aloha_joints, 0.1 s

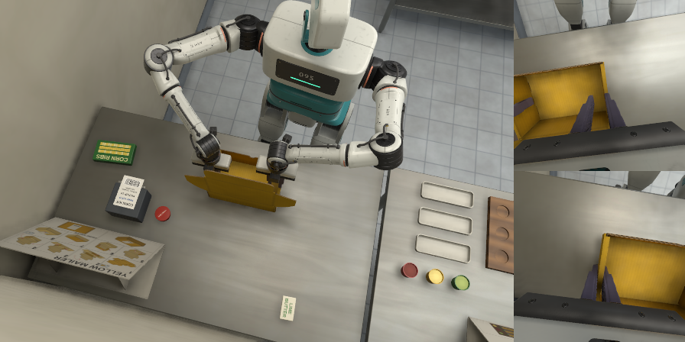R joints 102 43 -119 105 94 -68 50, 447 -211 872, 0 0 -100, -14 99 0, 10. L joints 109 11 -113 97 107 -70 87, 415 13 935, 0 1 -100, -14 99 1, 26. Torso joints 375. Base. Camera 872 119 2272, -33 -13 -93, -37 93 0
[1.900, 0.200, -1.971, 1.697, 1.867, -1.228, 1.523, 0.21, 1.786, 0.745, -2.076, 1.824, 1.640, -1.188, 0.881, 0.07, 0.375, 0.000, 0.000, 0.000]

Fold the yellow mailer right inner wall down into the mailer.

[1.878, 0.206, -1.986, 1.699, 1.850, -1.203, 1.520, 0.21, 1.768, 0.736, -2.082, 1.815, 1.628, -1.172, 0.886, 0.06, 0.374, 0.000, 0.000, 0.000]
